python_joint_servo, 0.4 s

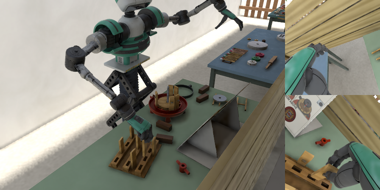R joints 84 82 -102 82 110 -33 -27, 503 -492 921, 2 1 -100, 97 26 3, 5, tips 15 36 124, 24 56 125, 6 57 125, -10 40 59, -21 40 54. L joints 55 75 -22 101 64 -92 32, 485 457 1193, -1 0 -100, -94 -34 1, 96, tips 15 32 111, 21 -125 111, 4 -125 113, -12 -126 108, -30 -122 88. Torso joints 325. Base. Camera 1064 -1177 1695, -54 66 -52, 78 62 -3
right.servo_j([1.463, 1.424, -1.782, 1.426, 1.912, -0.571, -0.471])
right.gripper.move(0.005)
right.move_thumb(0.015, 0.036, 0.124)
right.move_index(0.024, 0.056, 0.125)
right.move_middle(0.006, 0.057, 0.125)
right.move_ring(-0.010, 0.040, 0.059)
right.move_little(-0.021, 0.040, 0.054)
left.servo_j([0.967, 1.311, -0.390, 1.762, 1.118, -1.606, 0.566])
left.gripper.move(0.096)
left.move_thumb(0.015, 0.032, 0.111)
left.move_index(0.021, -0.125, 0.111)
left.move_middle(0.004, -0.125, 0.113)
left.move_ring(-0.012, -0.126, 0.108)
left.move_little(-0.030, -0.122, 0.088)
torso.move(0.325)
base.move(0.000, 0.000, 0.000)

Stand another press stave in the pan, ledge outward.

right.servo_j([1.547, 1.513, -1.680, 1.598, 1.886, -0.771, -0.529])
right.gripper.move(0.000)
right.move_thumb(0.018, 0.061, 0.114)
right.move_index(0.021, 0.043, 0.120)
right.move_middle(0.005, 0.047, 0.120)
right.move_ring(-0.010, 0.041, 0.057)
right.move_little(-0.021, 0.042, 0.051)
left.move_index(0.021, -0.125, 0.112)
left.move_middle(0.004, -0.125, 0.112)
left.move_ring(-0.012, -0.127, 0.109)
